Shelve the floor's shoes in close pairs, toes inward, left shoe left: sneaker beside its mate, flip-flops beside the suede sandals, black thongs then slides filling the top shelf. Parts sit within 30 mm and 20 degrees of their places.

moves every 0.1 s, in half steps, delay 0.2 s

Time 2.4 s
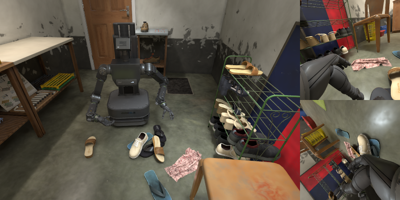C532 R419709511581445482551583477042t513512604i518567605m503567605r490567602l477568592e365711600 L541734549493584446415523547079t513507604i517417606m503414605r489414602l477418589e539691657

R469486512533508467500
R466488509531508466500
R466488509533506467500
R465488507531506468500
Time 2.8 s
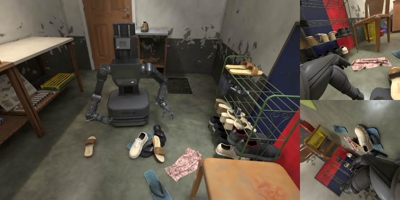C532 R413706513568435466566574490042t513512604i518567605m503567605r490567602l477568592e365712606 L541734549493584446415523547079t513507604i517417606m503414605r489414602l477418589e539691657

R465490507531508468500
R466492506533508467500
R464494505533508467500
R464494505533508467500
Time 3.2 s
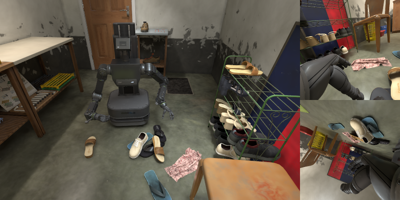C532 R407704514553432450579561501042t513512604i518567605m503567605r490567602l477568592e365712611 L541734549493584446415523547079t513507604i517417606m503414605r489414602l477418589e539691657

R462496504533508467500
R462498504531506466500
R462500504531506466500
R461502505533508467500 L500500500
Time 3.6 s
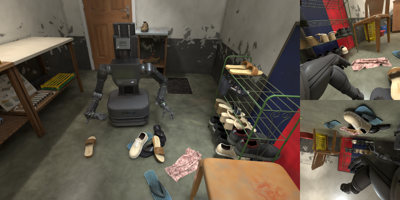C532 R400703514537435434590543507042t513512604i518567605m503567605r490567602l477568592e365712616 L541734549493584446415523547079t513507604i517417606m503414605r489414602l477418589e539691657

R462502504531508468500
R462504504531508468500
R461504502531508466500
R461508505531508466500
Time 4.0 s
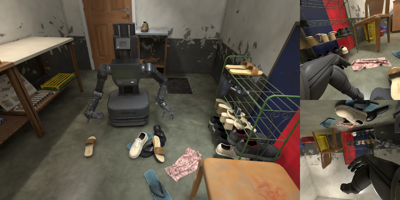C532 R393704514521444420597523510042t513512604i518567605m503567605r490567602l477568592e365711620 L541734549493584446415523547079t513507604i517417606m503414605r489414602l477418589e539691657

R461508505531506466500
R461512505533506467500
R462512504533508467500
R464514505530508467500
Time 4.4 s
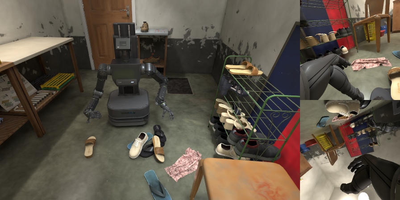C532 R385706514507458410600500508042t513512604i518567605m503567605r490567602l477568592e365710625 L541734549493584446415523547079t513507604i517417606m503414605r489414602l477418589e539691657

R464514505530508467500
R465516507530508467500
R465518507531508466500
R466520509531510466500
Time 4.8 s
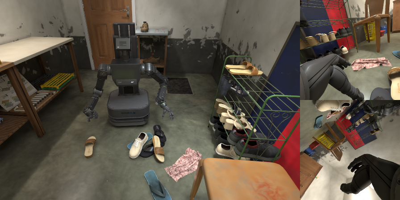C532 R378709515496475403598479502042t513512604i518567605m503567605r490567602l477568592e363709629 L541734549493584446415523547079t513507604i517417606m503414605r489414602l477418589e539691657

R466520509531510466500
R467522510530510467500
R469522512530510467500
R470524513529510465500
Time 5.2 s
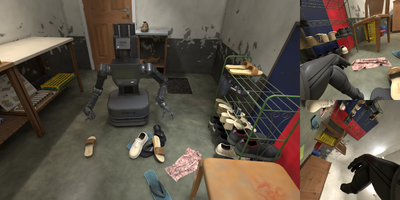C532 R372713516488496401591460490042t513512604i518567605m503567605r490567602l477568592e361707633 L541734549493584446415523547079t513507604i517417606m503414605r489414602l477418589e539691657

R471524512529510465500
R473526514529510465500
R474526515529510465500
R475528517530510467500
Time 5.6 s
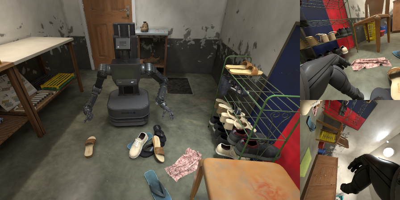C532 R367718518484517403580445477042t513512604i518567605m503567605r490567602l477568592e359705637 L541734549493584446415523547079t513507604i517417606m503414605r489414602l477418589e539691657

R475528517530512467500
R478528520529512465500
R478528520529514465500
R482530522529514465500
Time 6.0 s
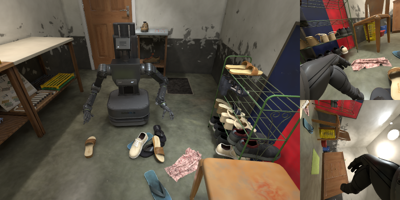C532 R362723521483538409566436461042t513512604i518567605m503567605r490567602l477568592e356701640 L541734549493584446415523547079t513507604i517417606m503414605r489414602l477418589e539691657

R482530522529514465500
R483528523529514465500
R483528523529514465500
R484530525527514466500
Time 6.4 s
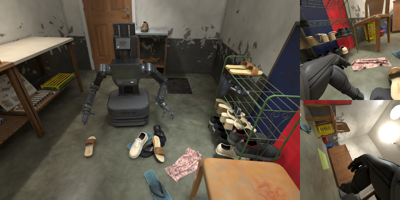C532 R359729525486556419547432445042t513512604i518567605m503567605r490567602l477568592e354698643 L541734549493584446415523547079t513507604i517417606m503414605r489414602l477418589e539691657

R486530524527514469500
R488526520524512472500
R491520517518510478500
R494512512512506486500
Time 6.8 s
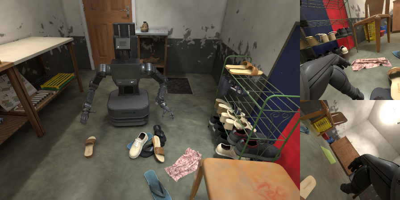C532 R356735530493571430529434430042t513512604i518567605m503567605r490567602l477568592e350694645 L541734549493584446415523547079t513507604i517417606m503414605r489414602l477418589e539691657

hold
R498502501
hold
hold
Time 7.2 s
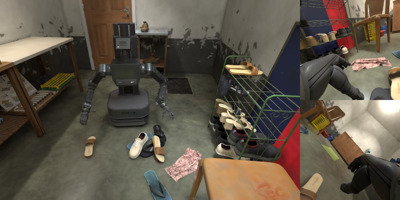C532 R355737532497576436521437425042t513512604i518567605m503567605r490567602l477568592e348692646 L541734549493584446415523547079t513507604i517417606m503414605r489414602l477418589e539691657

hold
B496504502
B487513508
B476524515
B469530520
B468530520
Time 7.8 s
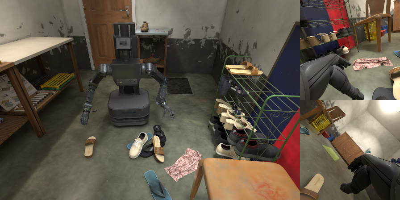C532 R358738533498577436521438425042t513512604i518567605m503567605r490567602l477568592e350692648 L544734552494584446414523546079t513507604i517417606m503414605r489414602l477418589e541691660

B475525516
B486514509
B496506503
B500507502
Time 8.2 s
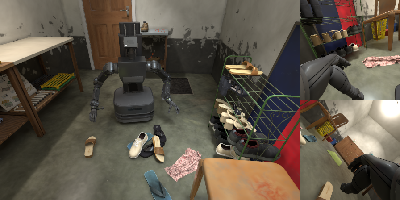C532 R375737543501576435526437427042t513512604i518567605m503567605r490567602l477568592e361692656 L560734572497584446412523541079t513507604i517417606m503414605r489414602l477418589e550691679

B499516503
B497525505
B496533507
B495540509
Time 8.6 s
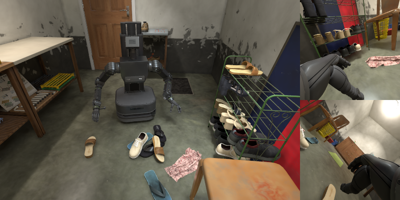C532 R380738543502576435526437427042t513512604i518567605m503567605r490567602l477568592e365692657 L565734575498584446411523540079t513507604i517417606m503414605r489414602l477418589e554691682

B494547510
B494553511
B493559512
B492563514
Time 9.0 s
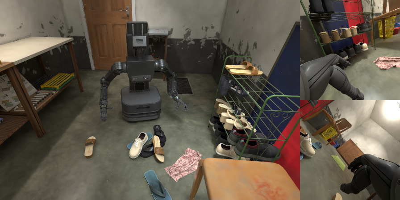C532 R399738546504576436528437427042t513512604i518567605m503567605r490567602l477568592e381692659 L583734582499584446410523538079t513507604i517417606m503414605r489414602l477418589e570691689

B492566514
B492567515
B492569515
B491570515
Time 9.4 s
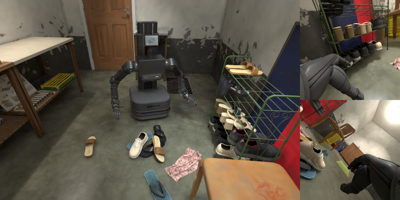C532 R430737551506576436531437429042t513512604i518567605m503567605r490567602l477568592e407692663 L612734595501584446409523534079t513507604i517417606m503414605r489414602l477418589e594691701

B491569514
B491567514
B492564514
B493560513
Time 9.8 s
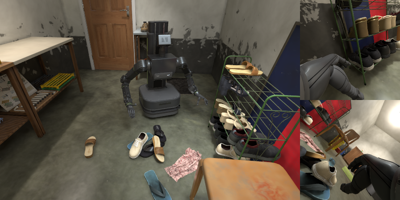C532 R464737558509576436534437430042t513512604i518567605m503567605r490567602l477568592e436692669 L644734610503584446408523530079t513507604i517417606m503414605r489414602l477418589e621691715

B494556512
B494551511
B494544510
B495537508
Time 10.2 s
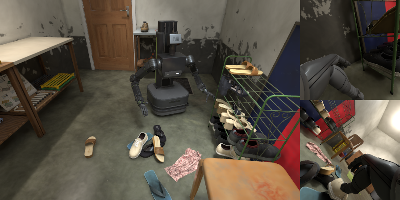C532 R493737566511576436537437431042t513512604i518567605m503567605r490567602l477568592e461692675 L671734625505584446406523527079t513507604i517417606m503414605r489414602l477418589e644691729

B497529506
B498522505
B498514503
hold
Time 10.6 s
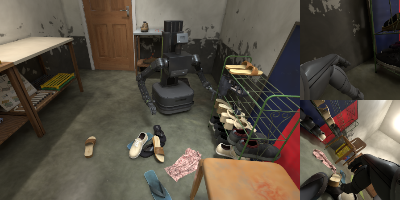C532 R512737571513576437539437432042t513512604i518567605m503567605r490567602l477568592e476692680 L688735634507584446406523524079t513507604i517417606m503414605r489414602l477418589e659691738

hold
hold
hold
hold
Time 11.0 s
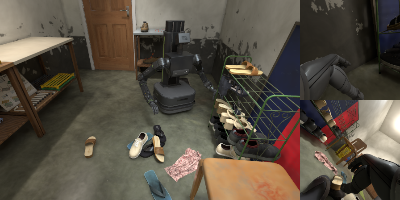C532 R516737572513576437539437433042t513512604i518567605m503567605r490567602l477568592e480692681 L691734637507584446406523524079t513507604i517417606m503414605r489414602l477418589e662691740

R494494489503508498500
R489488476509516495500
R481480459515524493500
R475476448518532491500
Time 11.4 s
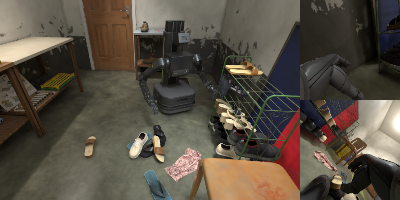C532 R515737571513577437537438431042t513512604i518567605m503567605r490567602l477568592e480692681 L691734637507584446406523524079t513507604i517417606m503414605r489414602l477418589e661691740

R473474442521536488500
R472476441523538487500
R469478438524538489500
R467482437523540490500
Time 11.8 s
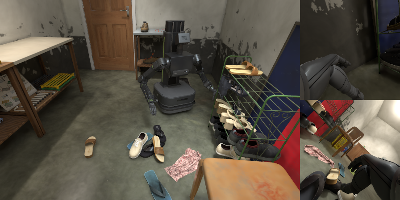C532 R511733563506583445519445419042t513512604i518567605m503567605r490567602l477568592e481695676 L691734637507584446406523524079t513507604i517417606m503414605r489414602l477418589e661691740

R467488437524540492500
R465492436524540492500
R466498433525538493500
R463502433525538493500
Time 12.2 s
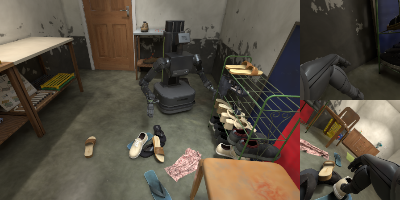C532 R505731552500590457495457410042t513512604i518567605m503567605r490567602l477568592e484700665 L691734637507584446406523524079t513507604i517417606m503414605r489414602l477418589e661691740

R463508433524538494500
R463514433525540496500
R462522431525540496500
R460528432525538496500
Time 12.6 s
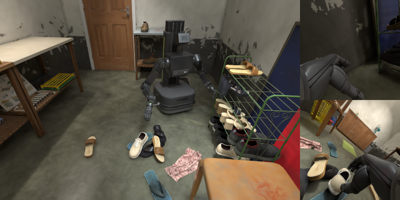C532 R498732540496596472473472408042t513512604i518567605m503567605r490567602l477568592e489704650 L691734637507584446406523524079t513507604i517417606m503414605r489414602l477418589e661691740

R465550441522532496500
R473570452518526497500
R482578471512516499500
R492570486
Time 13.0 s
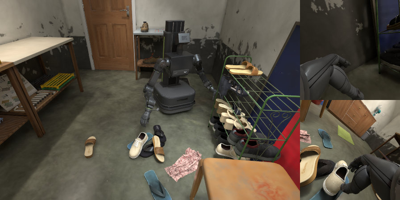C532 R492739529494599487452486413042t513512604i518567605m503567605r490567602l477568592e497704632 L691734637507584446406523524079t513507604i517417606m503414605r489414602l477418589e661691740

R496544495
R500520500
hold
hold
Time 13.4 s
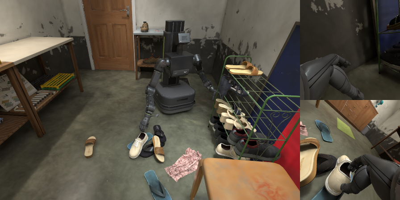C532 R490750527494599492448490415042t513512604i518567605m503567605r490567602l477568592e502704626 L691734637507584446406523524079t513507604i517417606m503414605r489414602l477418589e661691740

hold
R497514500498500501500
R496530498
R496540498496500501500
R496542498
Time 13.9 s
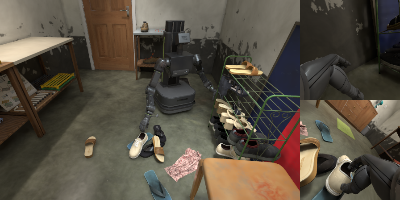C532 R490751527494599491448489415042t513512604i518567605m503567605r490567602l477568592e502704626 L691734637507584446406523524079t513507604i517417606m503414605r489414602l477418589e661691740

R496540498496500501500
R496538498
R499526498
hold
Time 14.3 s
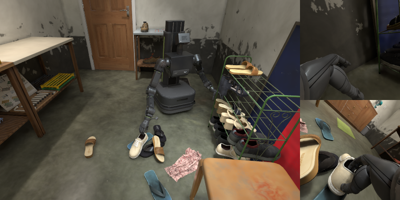C532 R489758526494599489448487415042t513512604i518567605m503567605r490567602l477568592e504704625 L691734637507584446406523524079t513507604i517417606m503414605r489414602l477418589e661691740

hold
Rt500503500i500497500m500497500r500497500l500497500
Rt500505500i500495500m500495500r500495500l500494500
Ri500495500m500495500r500495500
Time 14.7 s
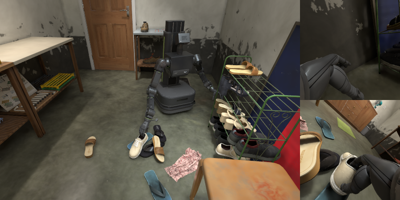C532 R489762526493599489448487416042t513512604i518567605m503567605r490567602l477568592e505704624 L691734637507584446406523524079t513507604i517417606m503414605r489414602l477418589e661691740

Rt500504500i500495500m500495500r500495500l500494500
Rt500504500i500494500m500495500r500495500l500494500
Rt500504500i500494500m500495500r500495500l500499500
Rt500504500i500494500m500495500r500494500
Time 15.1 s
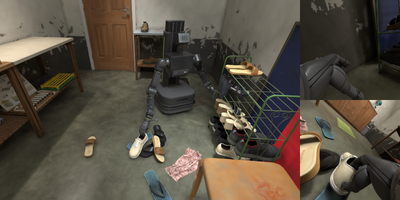C532 R489762526493599489448487416031t513517604i518560605m503560605r490561602l476561592e505704624 L691734637507584446406523524079t513507604i517417606m503414605r489414602l477418589e661691740

Rt500504500i500494500m500495500r500494500
Rt500504500i500494500m500495500r500494500
Rt500505500i500494500m500495500r500494499l501501500
Rt500499500m500495500r500498499
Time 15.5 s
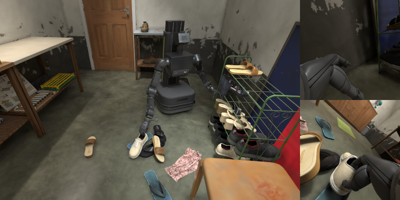C532 R489762526493599489448487416020t513521605i518553606m503554605r490556603l476561592e505704624 L691734637507584446406523524079t513507604i517417606m503414605r489414602l477418589e661691740

Ri500499500m500495500
Ri500500499m500495500
Rm500495500
Rt500501500m500495500
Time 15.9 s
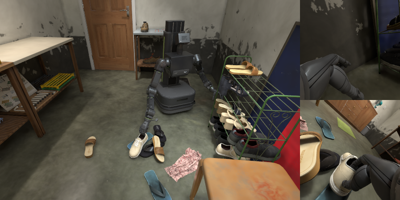C532 R489762526493599489448487416017t513520605i518550606m503548605r490554602l476562592e505704624 L691734637507584446406523524079t513507604i517417606m503414605r489414602l477418589e661691740

Rt500509498i500495499m500499499
Rt502520495i499489497m500498498r500498499l501499500
Rt503528489i499485494m500496496r500496499l501498500
Rt503529488i499485493m500494496
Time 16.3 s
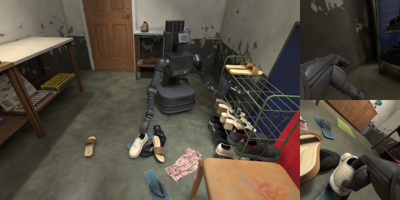C532 R489762526493599489448487416012t513522604i518549605m503544605r490554602l476562592e505704624 L691734637507584446406523524079t513507604i517417606m503414605r489414602l477418589e661691740

Ri499485494m501494497l501497500
Ri500487495r500497499
Rt501519493i501492498m501495498
Rt501518494
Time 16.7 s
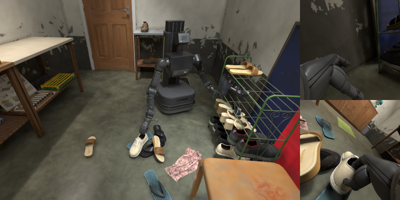C532 R489762526494599489448488416007t513525604i516546604m504543604r490551602l476561592e505704624 L691734637507584446406523524079t513507604i517417606m503414605r489414602l477418589e661691740

Rr500499500
Rl501498500
hold
R498494501
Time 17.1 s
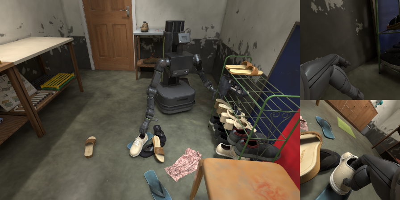C532 R489762526494599489448488416008t513525604i518547605m504543605r490551602l476561592e505704624 L691734637507584446406523524079t513507604i517417606m503414605r489414602l477418589e661691740

hold
R499494498
hold
hold
Rt500519493i499490496m500497498l502498500
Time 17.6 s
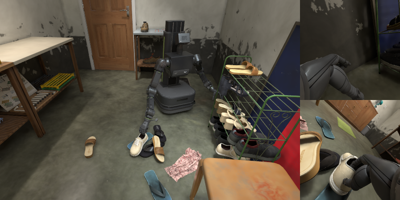C532 R489762526494599489448488416008t513525604i518547605m504543605r490551602l476560592e505704624 L691734637507584446406523524079t513507604i517417606m503414605r489414602l477418589e661691740

hold
R500482500
R500460500e482498509
R498436501
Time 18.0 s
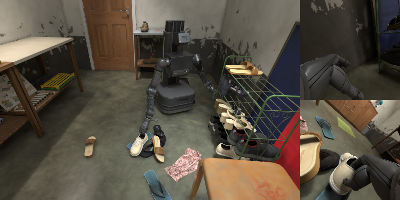C532 R489761526494599489448488416008t513525604i518547605m504543605r490551602l477560592e505704624 L691734637507584446406523524079t513507604i517417606m503414605r489414602l477418589e661691740

R500416503498498501500t501521493m500496498r500498499l501499500
R495402514497494502500t501523492i498489496
R491394527496486501500t502526490i498487495m500495497r500497499
R482392549494476499500t502527489m500494497l501498499
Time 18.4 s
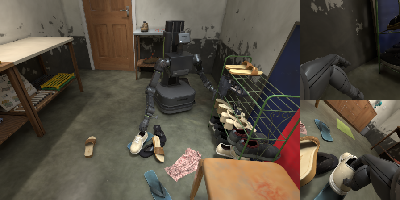C532 R489753526494599489448488415008t513525604i518547604m504543605r490551602l477560592e501703626 L691734637507584446406523524079t513507604i517417606m503414605r489414602l477418589e661691740

R474394568493468501500i500486494
R472398582493462501500m500494496
R474400591493458501500
R481408596492454499500i498488495l501497500
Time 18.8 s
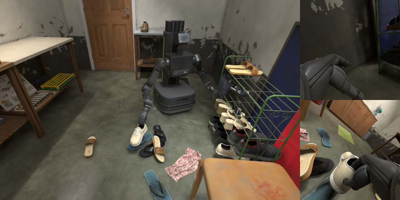C532 R486735533495599486458486410006t513526604i517546604m504543605r490550601l476560591e490701635 L691734636507584446406523524079t513507604i517417606m503414605r489414602l477418589e661691740

R489418600492454499500
R498430602492454499500
R506442606492454499500
R513454609492454499500
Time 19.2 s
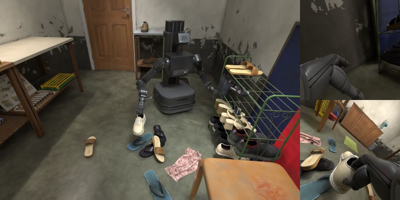C532 R483719549500598482483482403006t513525604i518545604m504543604r490550601l477560591e476693653 L691734637507584446406523524079t513507604i517417606m503414605r489414602l477418589e661691740

R519466612492454499500
R524474613492456499500
R527482610492456499500e529486606
R528488598493462498500e550512588
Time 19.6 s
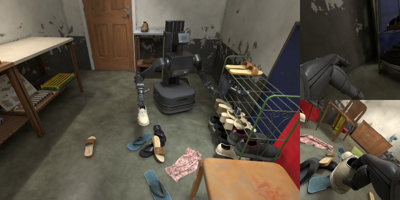C532 R485711568506597479509478403006t513525604i518545604m504543604r490550601l476559591e471686672 L691734637507584446406523524079t513507604i517417606m503414605r489414602l477418589e661691740

R524492580493468498500e551520566
R517494555496478498500
hold
hold
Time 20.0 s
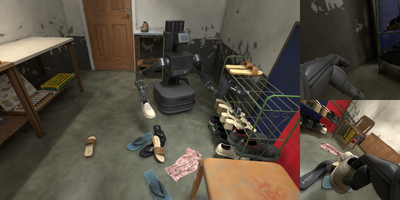C532 R490709585512597477531475409006t513525604i518545604m504543604r490550601l476559591e477685688 L691734637507584446406523524079t513507604i517417606m503414605r489414602l477418589e661691740

hold
R501498502496500498500
hold
hold
